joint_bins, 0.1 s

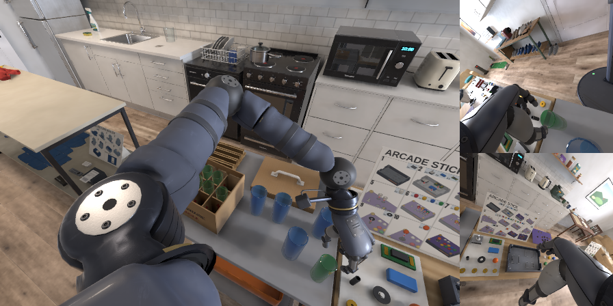R joints 108 57 -68 122 -95 101 -118, 451 -216 1271, 0 0 -100, 100 0 0, 96, tips 15 -12 123, 21 106 124, 4 106 125, -13 107 122, -28 104 102. L joints 94 40 -115 107 119 -41 -56, 426 68 958, 0 0 -100, 23 97 0, 28, tips 16 -17 124, 15 -77 126, 7 -43 74, -10 -40 66, -21 -39 59. Torso joints 759. Base. Head 54 42. Camera 99 69 1477, 43 60 -67, 81 -58 0

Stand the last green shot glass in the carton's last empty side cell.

128 127 128 128 128 128 128 255 128 128 128 128 128 128 128 128 128 128 128 128 128 128 128 128 128 128 128 128 128 128 76 128 128 128 128 128 128 128 128 128 128 128 128 128 128 128 128 128 128 128 128 128
